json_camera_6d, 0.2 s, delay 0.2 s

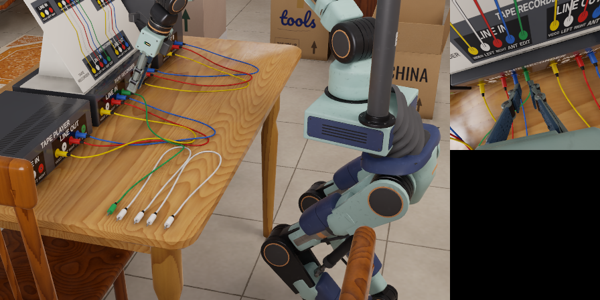R -251 -188 1929, -40 74 54, 30 -45 84, 21. Base. Camera 1571, -1 -88 -47
{"arm": {"position": [-0.251, -0.188, 1.929], "rotation": [-0.868, -0.495, 0.042, 0.297, -0.451, 0.842], "gripper": 0.021}, "base": [0.000, 0.000, 0.000]}

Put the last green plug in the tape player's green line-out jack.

{"arm": {"position": [-0.239, -0.152, 1.829], "rotation": [-0.910, -0.384, -0.154, 0.050, -0.471, 0.880], "gripper": 0.021}, "base": [0.000, 0.000, 0.000]}
